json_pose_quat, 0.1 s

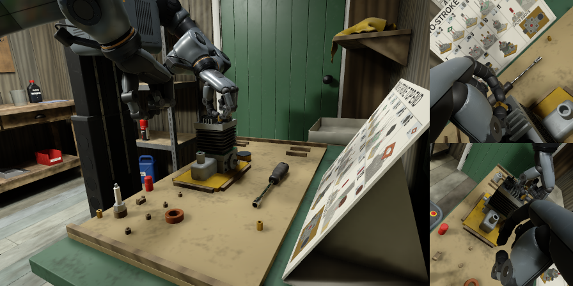R 463 -289 215, 0 0 -100, -5 100 0, 0, tips 17 34 107, 25 58 109, 6 44 75, -13 40 67. L 481 -55 176, 0 0 -100, -100 10 1, 0, tips 17 -36 107, 25 -58 108, 6 -44 71, -13 -40 63. Base. Camera 848 -650 301, -53 81 -26, 84 54 -5
{"right": {"position": [0.463, -0.289, 0.215], "rotation": [0.000, -0.025, 1.000, 0.002], "gripper": 0.000, "thumb": [0.017, 0.034, 0.107], "index": [0.025, 0.058, 0.109], "middle": [0.006, 0.044, 0.075], "ring": [-0.013, 0.040, 0.067]}, "left": {"position": [0.481, -0.055, 0.176], "rotation": [0.001, 0.673, -0.740, -0.002], "gripper": 0.000, "thumb": [0.017, -0.036, 0.107], "index": [0.025, -0.058, 0.108], "middle": [0.006, -0.044, 0.071], "ring": [-0.013, -0.040, 0.063]}, "base": [0.000, 0.000, 0.000]}

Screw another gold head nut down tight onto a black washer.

{"right": {"position": [0.464, -0.289, 0.216], "rotation": [0.000, -0.025, 1.000, 0.001], "index": [0.025, 0.058, 0.108]}, "left": {"position": [0.484, -0.054, 0.176], "rotation": [0.001, 0.458, -0.889, -0.003], "thumb": [0.018, -0.041, 0.105], "index": [0.025, -0.052, 0.105], "middle": [0.006, -0.044, 0.068], "ring": [-0.013, -0.040, 0.060]}}
